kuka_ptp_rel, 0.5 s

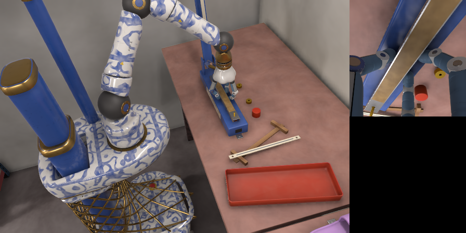R joints -42 35 -46 109 33 50 -16, 494 46 846, 0 0 -100, 100 -9 0, 36, tips 0 -28 147, 21 13 146, -21 13 146. Torso joints 459. Camera 130 -788 1662, 11 70 -71, 94 -30 -15

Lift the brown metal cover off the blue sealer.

PTP_REL {A1 -1.26, A2 -2.19, A3 -1.56, A4 -0.84, A5 -2.33, A6 2.50, A7 1.77}
GRIP(20.2)
